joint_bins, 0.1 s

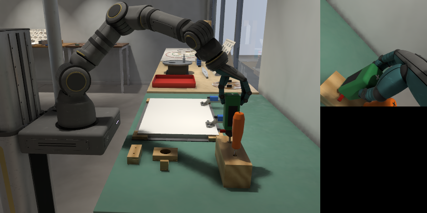R joints -32 39 -69 90 -112 -52 125, 577 -110 206, 0 0 -100, 100 0 0, 38, tips 13 13 105, 20 63 105, 5 63 105. Torso joints 572. Base. Camera 416 -900 435, -6 95 -30, 100 6 -1

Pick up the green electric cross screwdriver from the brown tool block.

128 128 128 128 128 128 128 68 128 130 127 128 127 128 128 127 128 128 128 128 128
